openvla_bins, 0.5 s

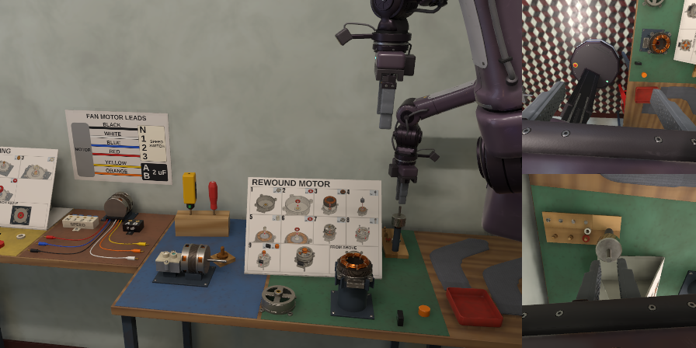R 447 78 1534, -1 94 35, 4 35 -94, 20. L 235 -113 918, 0 94 34, 19 -34 92, 110. Base. Camera 1606, 0 -94 -35

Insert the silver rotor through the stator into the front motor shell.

129 148 136 128 128 128 47 128 128 128 128 128 128 255 128 128 128
